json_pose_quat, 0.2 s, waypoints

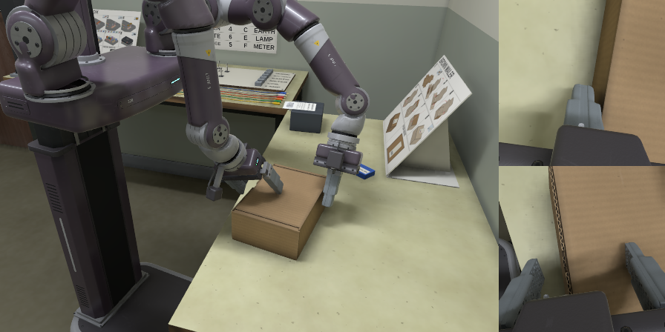R 422 -16 82, 26 54 -80, 96 -3 29, 88. L 577 19 66, -3 -41 -91, -100 4 1, 0. Base. Camera 697 -700 549, -35 80 -49, 91 41 1
{"right": {"position": [0.422, -0.016, 0.082], "rotation": [0.094, -0.653, -0.688, -0.302], "gripper": 0.088}, "left": {"position": [0.577, 0.019, 0.066], "rotation": [0.157, 0.678, -0.704, 0.142], "gripper": 0.000}, "base": [0.000, 0.000, 0.000]}

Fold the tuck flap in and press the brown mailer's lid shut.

{"right": {"position": [0.421, -0.016, 0.086], "rotation": [0.096, -0.655, -0.687, -0.299]}, "left": {"position": [0.581, 0.028, 0.082], "rotation": [0.164, 0.677, -0.702, 0.148]}}
